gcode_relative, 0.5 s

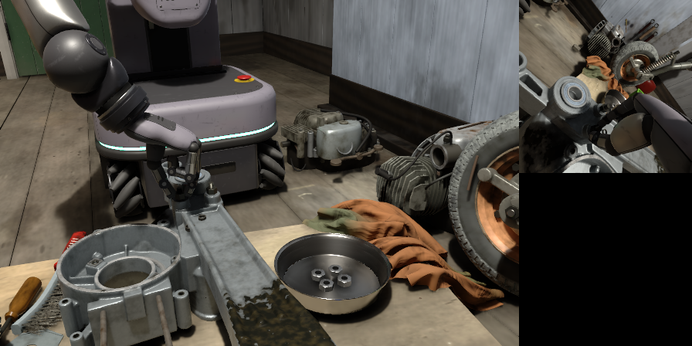R 537 -99 210, 1 0 -100, 18 98 0, 3, tips 14 28 104, 13 50 105, 6 37 55, -9 36 48. Camera 1096 -178 465, -87 30 -39, 34 94 -4

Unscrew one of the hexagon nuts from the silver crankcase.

G91 G1 X-1.7 Y-0.8 Z-0.3 A0.0 B0.0 C-28.1 S6.0
M100 (thumb) 0.7 -9.2 2.0
M100 (index) -0.9 8.7 3.0
